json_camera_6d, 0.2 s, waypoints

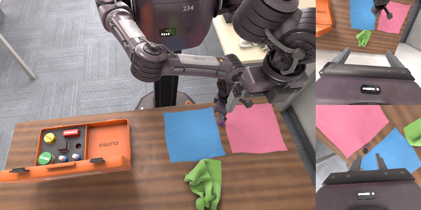R 287 40 932, 16 57 80, -54 73 -41, 43. L 232 -2 515, 2 51 86, 99 -11 5, 110. Base. Camera 939, -2 -51 -86
{"right": {"position": [0.287, 0.040, 0.932], "rotation": [0.825, 0.371, -0.427, -0.543, 0.730, -0.414], "gripper": 0.043}, "left": {"position": [0.232, -0.002, 0.515], "rotation": [-0.118, -0.856, 0.503, 0.993, -0.111, 0.045], "gripper": 0.110}, "base": [0.000, 0.000, 0.000]}

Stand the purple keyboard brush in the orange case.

{"right": {"position": [0.295, 0.044, 0.941], "rotation": [0.827, 0.264, -0.496, -0.498, 0.753, -0.431], "gripper": 0.043}, "left": {"position": [0.233, -0.002, 0.515], "rotation": [-0.118, -0.856, 0.504, 0.993, -0.110, 0.046], "gripper": 0.110}, "base": [0.000, 0.000, 0.000]}
